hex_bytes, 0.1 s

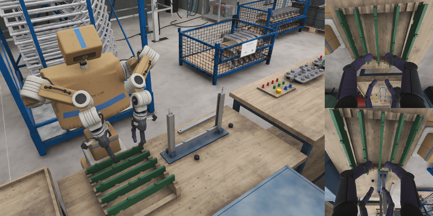R -268 773 760, 16 98 11, -53 -1 85, 29, tips 0 -24 146, 0 22 147. L -155 773 832, -17 98 -9, 52 1 -85, 30, tips 0 23 146, 0 -23 147. Base. Camera 1779, -3 57 82, 100 5 0

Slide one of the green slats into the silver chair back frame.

84476390E7FC7987FCC3E80080080080080080083D89C90A8007987F3C38800800800800800800800800800
